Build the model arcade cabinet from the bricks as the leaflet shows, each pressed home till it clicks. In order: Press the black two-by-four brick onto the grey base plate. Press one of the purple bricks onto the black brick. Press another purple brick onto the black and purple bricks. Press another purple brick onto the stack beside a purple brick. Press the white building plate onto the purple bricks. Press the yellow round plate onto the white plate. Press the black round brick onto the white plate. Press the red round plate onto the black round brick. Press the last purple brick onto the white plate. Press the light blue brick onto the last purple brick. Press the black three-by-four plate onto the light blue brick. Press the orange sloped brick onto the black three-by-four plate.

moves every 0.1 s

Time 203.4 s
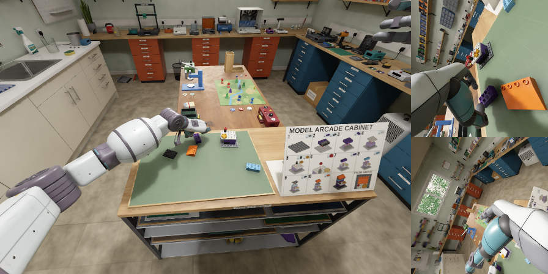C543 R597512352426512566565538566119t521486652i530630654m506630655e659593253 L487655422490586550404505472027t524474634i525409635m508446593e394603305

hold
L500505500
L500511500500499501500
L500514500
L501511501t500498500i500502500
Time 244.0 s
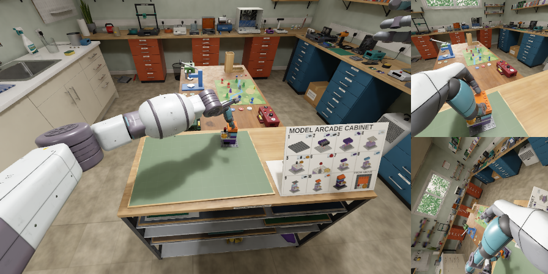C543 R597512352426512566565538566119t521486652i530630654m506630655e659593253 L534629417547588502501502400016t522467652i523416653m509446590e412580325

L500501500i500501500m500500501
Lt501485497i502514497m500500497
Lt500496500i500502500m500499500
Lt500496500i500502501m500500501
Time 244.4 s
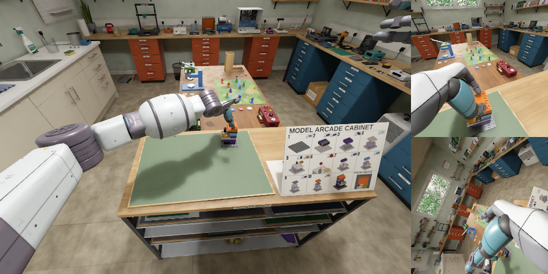C543 R597512352426512566565538566119t521486652i530630654m506630655e659593253 L534630417547588502501502400013t522465652i523418653m509446591e412580325

Lt500500501i500500501
L500501500t501496499i501505499
Lt502484496i503517496m500500497
Lt500501500i500499500m500499500
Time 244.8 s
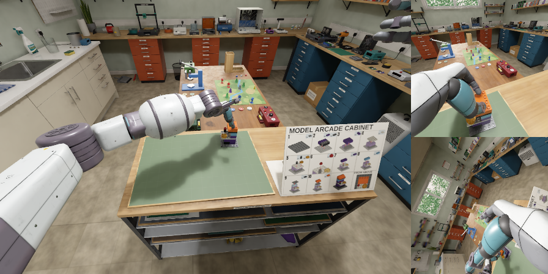C543 R597512352426512566565538566119t521486652i530630654m506630655e659593253 L534630417547588502501502400011t522464652i524419654m509446593e412580325

Lt500494499i500505499m500500498
Lt499508502i498492502m500500502
L500502500
L500504500
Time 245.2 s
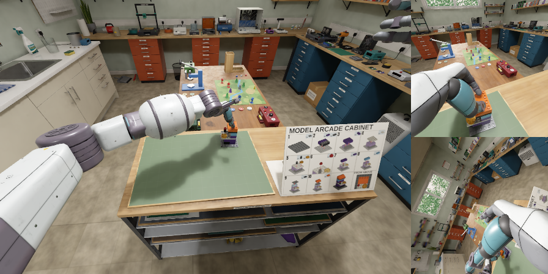C543 R597512352426512566565538566119t521486652i530630654m506630655e659593253 L534630418547588502501502400010t522463652i523420654m509446593e412580325

L500506500501500500500
L501509499
L502513499502500500500t499502501
L502516500502500500500
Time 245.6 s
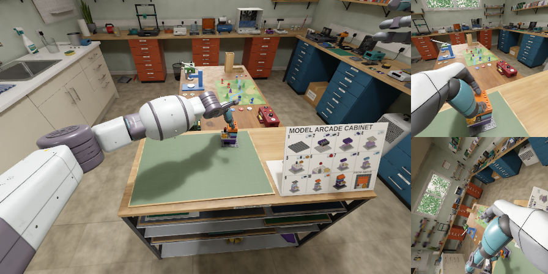C543 R597512353426512566565538566119t521486652i530630654m506630655e659594254 L534631418547588504501504400011t523464653i523419654m509446593e413582325

L502519500502500500500t499500500i500501500m500500499
L503522500502500501500t499496499i501505499m500500497
L504525500502499501500t499494499i501507499m500501496
L505528501t498492499i501508498m500500496
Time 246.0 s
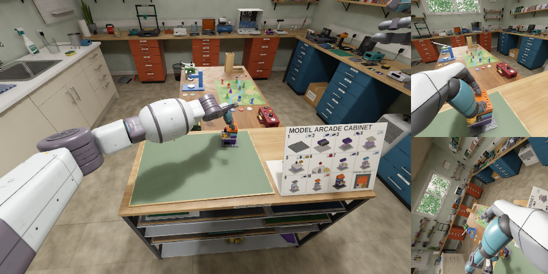C543 R597512353426512566565538566119t521486652i530630654m506630655e659594255 L534632419547588506500507400009t524463652i524421654m509445591e412584325

L506527504499500501500t498493499i501506498m500500496
L506527506497500501500t497495500i500503499m500500496e508504502
L506526508496499501500t497498500i500500501m500500496
L507525506495499502500t496502501i499497501m500500496
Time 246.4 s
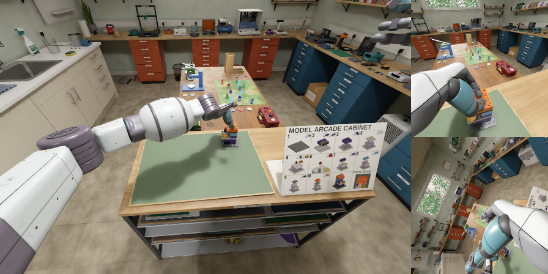C543 R597512353426512567565537566119t521486652i530630654m506630655e660594255 L533633419548588503500503400000t526455650i525429652m509446586e413582327

Li499495502m500500496
L507523501t497507503i499492503m500500496
Lt497508503i498490503m500499499
Lt497510504m500500502
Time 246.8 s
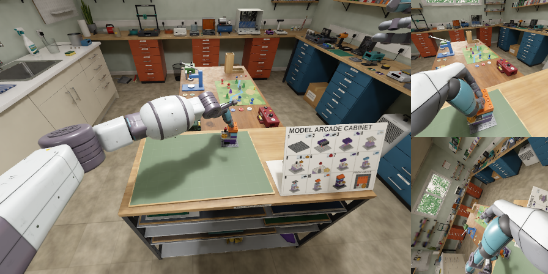C543 R597512353426512566565538566119t521486652i530630654m506630655e660594254 L533633419547588500501500400000t525453649i525432651m509445581e414581327

L507521500i498489504m500500504
L504515501499500501500t497511504m500501505
L502507501t497512504i498489504m500500505
L500497500i498488503m500500504
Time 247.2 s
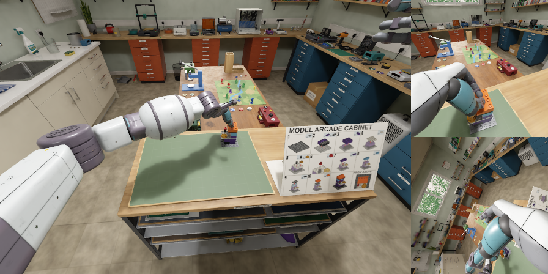C543 R597512352426512566565538566119t521486652i530630654m506630655e659594253 L533632418547588500501500400000t524454650i525430652m509446587e413581325

L500488500500500500500m500500503
L500479499e496488502
L498474495m500500503e494484502
L492473483t500505500i500496500e485486498
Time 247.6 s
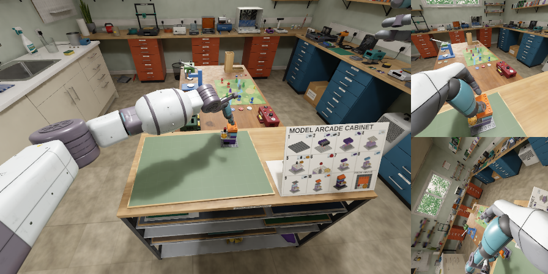C543 R597511352426512566565538566119t521486652i530630654m506630655e659593253 L532624417547588501501500400011t522464653i523420654m509446590e410577325

L488472472t500508500i499493500m500500503e476489493
L485473465t500511500i499490500e471490491
L484478462t500511500i498489500e471491489
L485484465t500511500i499489500e474494490
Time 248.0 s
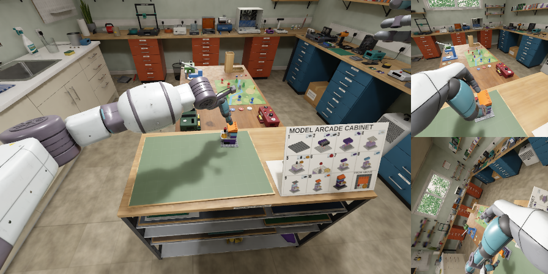C543 R597512352426512566565538566119t521486652i530630654m506630655e659593253 L527613405547588501501501400024t522473653i522411655m509446593e399572322

L488487471t500511500i499489500e479495491
L491496477t500512500i500489500e485499492
L493500483t500512500i500489500e489500493
L495503491t500512500i500489500
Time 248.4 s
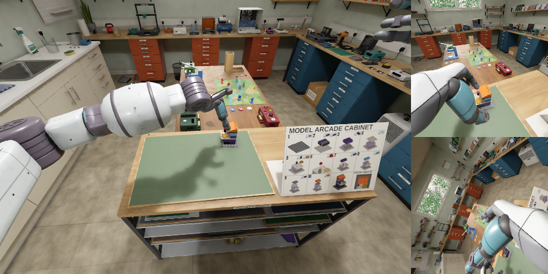C543 R597512352426511566565538566119t521486652i530630654m506630655e659593253 L522608393547588501501501400048t521489653i521395655m509446593e391571319

Lt500511500i500489500
Lt500511500i500489500
L501502500t500511500i500489500
Lt500511499i500490499
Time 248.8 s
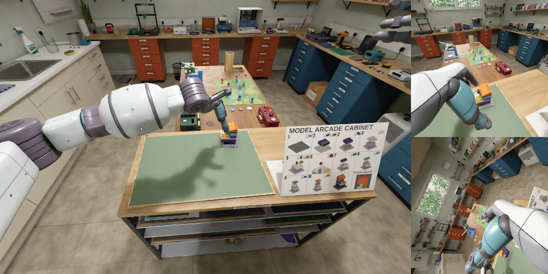C543 R597512352426512566565538566119t521486652i530630654m506630655e659593253 L522609392547588500501500400070t521503653i521380655m509446593e391571318

Lt500510498i500491498
Lt500507499i500493499
hold
L500502500
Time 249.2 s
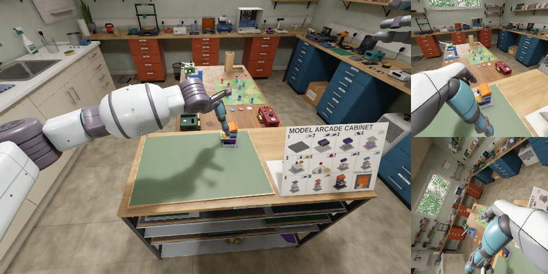C543 R597512352426512566565538566119t521486652i530630654m506630655e659593253 L522609392547588500501500400085t521514652i521371653m509446593e391572318

hold
L500502500
hold
hold
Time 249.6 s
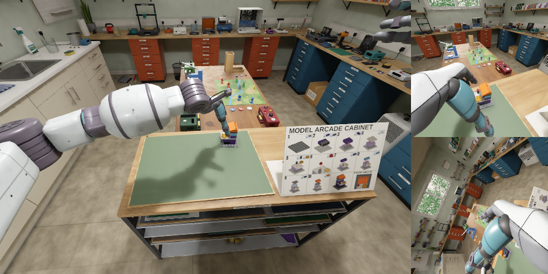C543 R597512352426512566565538566119t521486652i530630654m506630655e659593253 L522609392547588500501500400084t521514652i521373653m509446593e391572318

hold
hold
hold
hold
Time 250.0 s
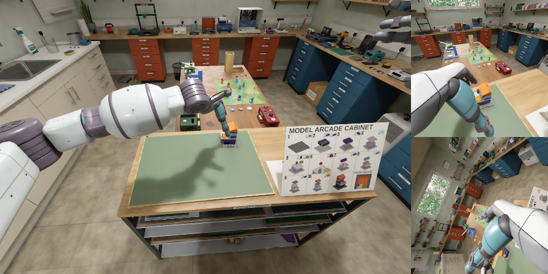C543 R597512353426512566565538566119t521486652i530630654m506630655e659593253 L522609392547588500501500400084t521514652i521373653m509446593e391572318

hold
hold
hold
hold
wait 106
done
